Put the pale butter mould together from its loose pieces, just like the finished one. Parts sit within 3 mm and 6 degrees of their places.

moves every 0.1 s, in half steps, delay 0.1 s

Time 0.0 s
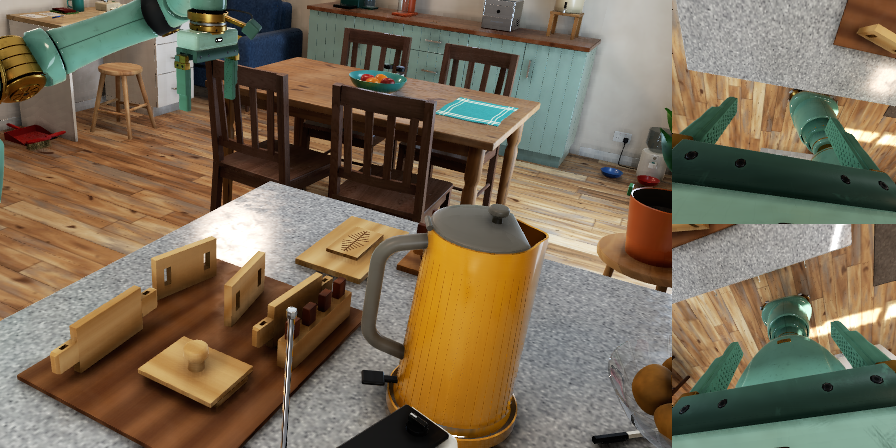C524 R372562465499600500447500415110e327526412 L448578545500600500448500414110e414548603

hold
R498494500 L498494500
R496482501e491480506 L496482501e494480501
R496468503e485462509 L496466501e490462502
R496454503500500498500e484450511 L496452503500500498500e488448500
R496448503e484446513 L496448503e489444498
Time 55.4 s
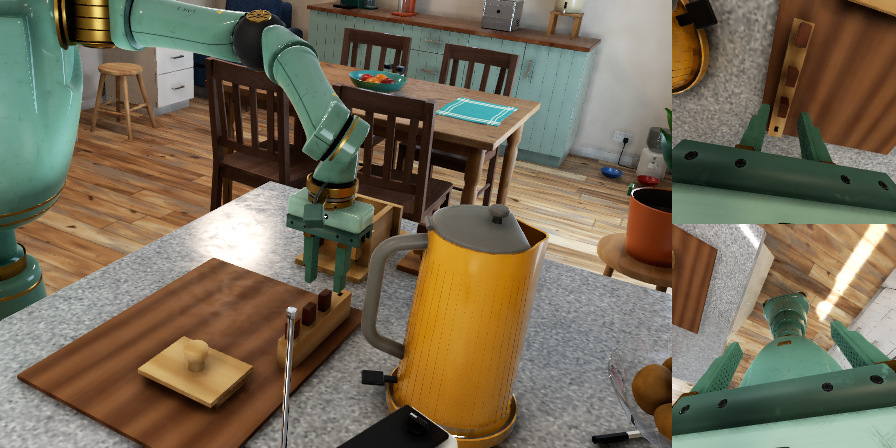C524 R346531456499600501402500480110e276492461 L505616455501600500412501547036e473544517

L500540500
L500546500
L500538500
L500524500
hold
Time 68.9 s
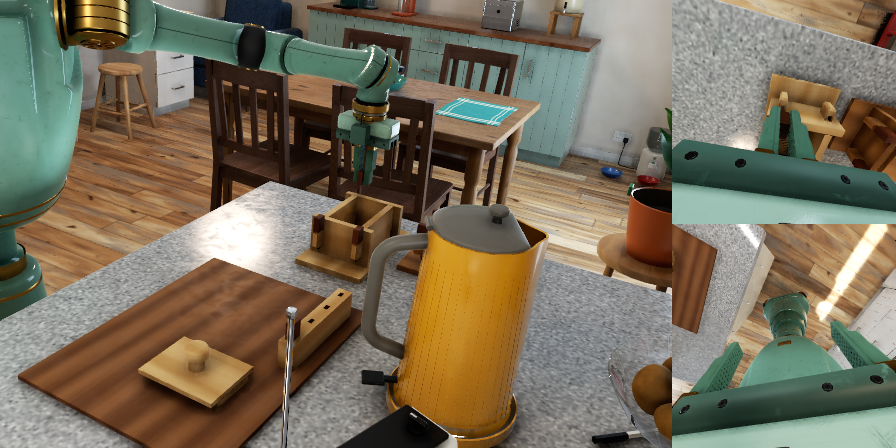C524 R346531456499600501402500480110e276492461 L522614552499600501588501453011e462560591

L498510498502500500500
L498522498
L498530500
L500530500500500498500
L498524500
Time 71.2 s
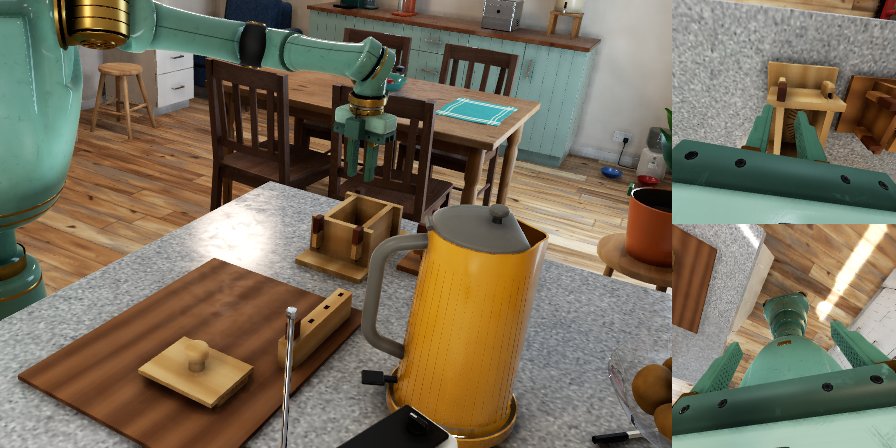C524 R346531456499600501402500480110e276492461 L520609545500600502578501437028e463559590

L470500381500592502500e533496445
L470500381500592502500e534492439
L471500383498590502500e535482433
L470500381498592502500e534472427
L470500379498594500500
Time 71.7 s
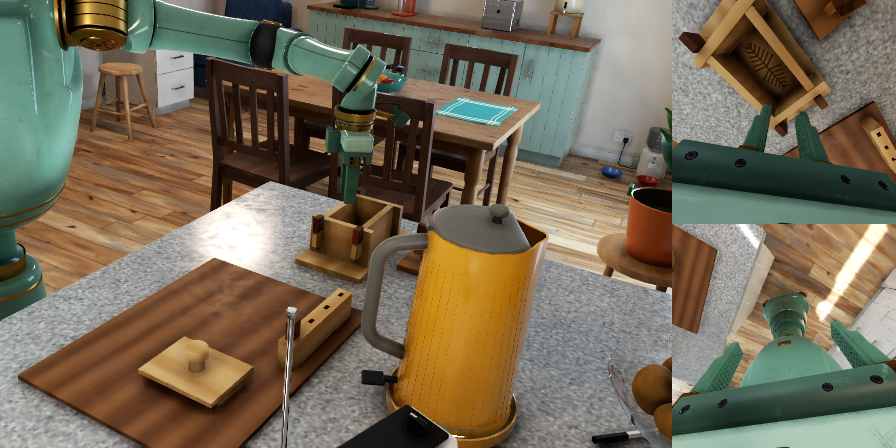C524 R346531456499600501402500480110e276492461 L513609514500600502506502400031e472555575

L471500383498592500500
L470500381498592500500
L470502381498590502503
Re502500500 L470502381498592502500e507462391
L470502379498592500500
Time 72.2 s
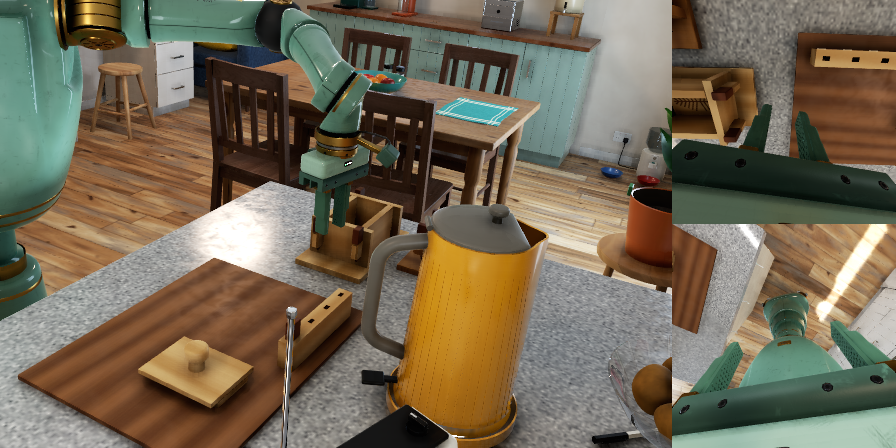C524 R346531456499600501402500480110e276492461 L505609483500600502429501429034e478542550

L468504382496590501500
L470500379496592501500
L470500379498594500500
L470502381498590498500
L475506393498582498500
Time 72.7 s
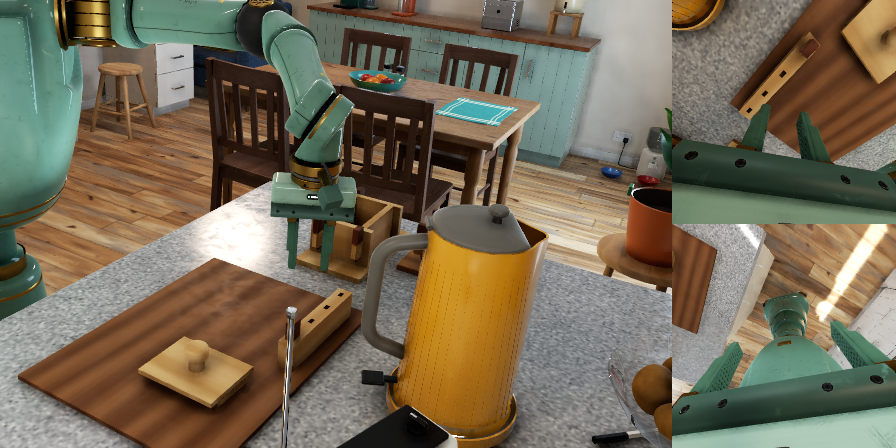C524 R346531456499600501402500480110e276492461 L498609451500600501400500506034e474539520

L480514410498568498500
L486530444498544500500
L493540471498522500500
L500528490498508498500
L502510498
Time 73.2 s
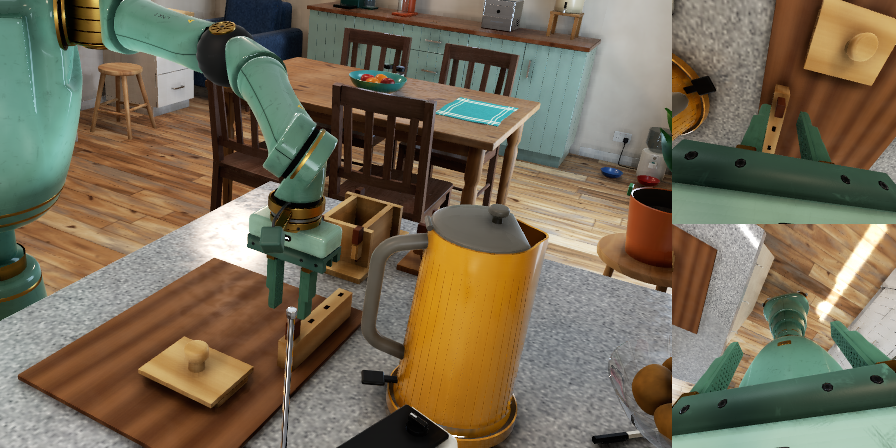C524 R346532456499600501402500480110e276492461 L494616435500600501413499549034e463546498

hold
hold
L504518501
L506538501
L504544501
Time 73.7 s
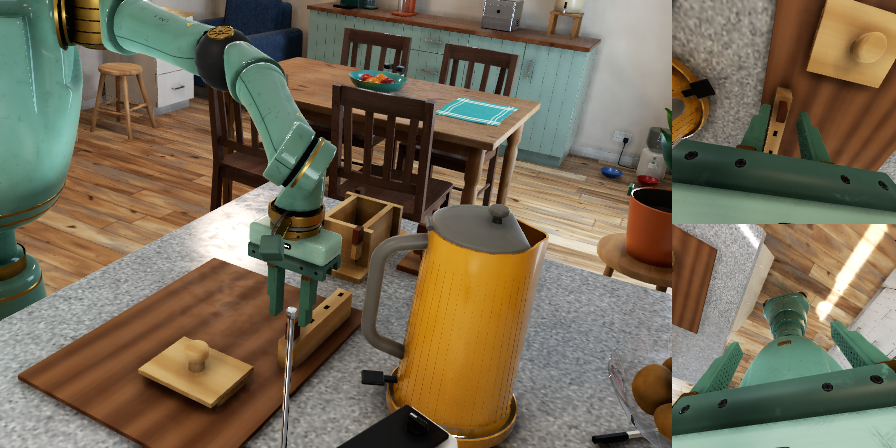C524 R346531456499600501402500480110e276492461 L494619435500600500413500549034e462548498

L502538500
L500522502
hold
hold
L500498500500498500466
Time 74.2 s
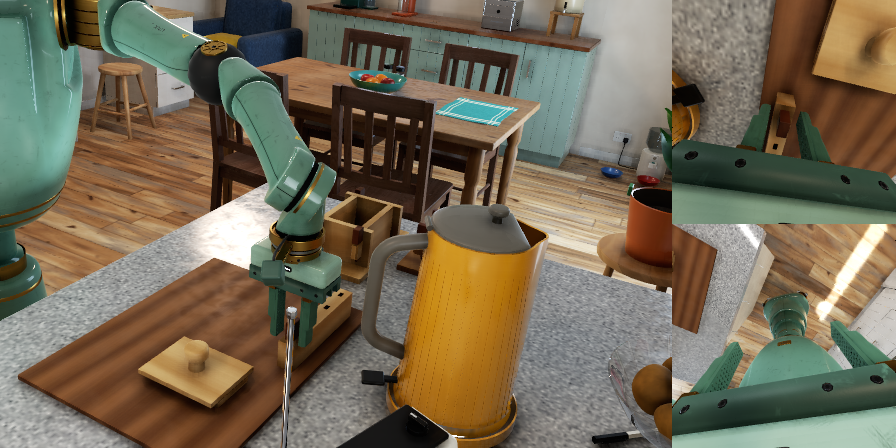C524 R346531456499600501402500480110e276492461 L495626435500600500413500549034e460553496

hold
hold
hold
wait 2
L500472500e508476509
L500444500e515460516
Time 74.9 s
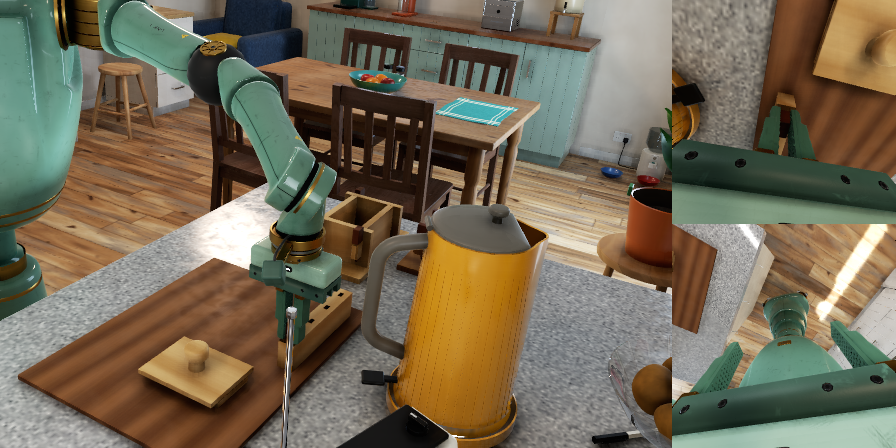C524 R346531456499600501402500480110e276492461 L495626435500600500412500548011e459553495

L500418502500500500500e516448520
L501406506500498500500
L509408525500482500500
L519426549500462500500
L533456579500436502500
